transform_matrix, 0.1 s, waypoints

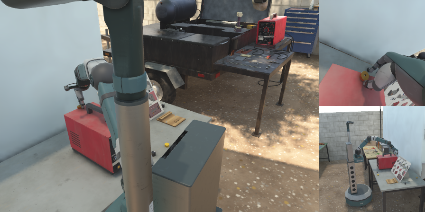R 663 -348 246, 0 0 -100, 85 -52 0, 17, tips 15 24 124, 15 69 126, 6 44 75. Base. Camera -266 443 816, 45 -77 -46, -87 -49 -2
matrix: 0.519 0.855 0.000 0.663 0.855 -0.519 0.001 -0.348 0.001 -0.001 -1.000 0.246; gripper: 0.017; thumb: 0.015 0.024 0.124; index: 0.015 0.069 0.126; middle: 0.006 0.044 0.075
base: 0.000 0.000 0.000

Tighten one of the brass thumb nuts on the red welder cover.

matrix: 0.482 0.876 0.001 0.673 0.876 -0.482 0.000 -0.334 0.000 0.001 -1.000 0.246; gripper: 0.016; thumb: 0.015 0.024 0.125
base: 0.000 0.000 -0.001
